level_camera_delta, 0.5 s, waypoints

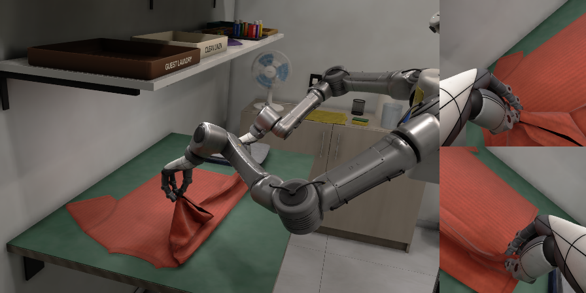R 126 648 1611, 9 100 -3, -94 10 32, 0, tips 18 48 131, 25 63 135, 6 63 135, -11 59 132. L -89 591 1204, 5 100 -2, 93 -5 -37, 0, tips 19 -50 131, 28 -60 136, 5 -58 135, -12 -54 131. Base. Camera 720, 2 33 94, 100 -6 0

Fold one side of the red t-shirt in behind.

R483516509493502480500t502523489i497483493m500491495r500500500 L469536511496500491500t502478488i494518492m500508496 B500500500
